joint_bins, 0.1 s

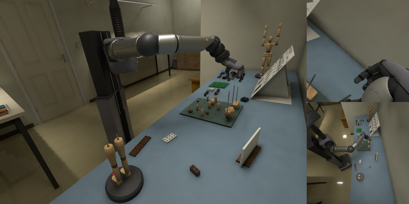R joints 96 42 77 76 -115 -59 77, 664 -195 918, 9 18 -98, 88 -48 -1, 22, tips 12 15 105, 12 63 105, 6 37 62, -9 34 55. Torso joints 731. Base. Camera 432 -922 1143, -22 89 -40, 98 19 -12

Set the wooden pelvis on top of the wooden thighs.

122 116 126 114 128 134 129 69 128 128 128 128 128 128 128 128 128 128 128 128 128 128 128 128
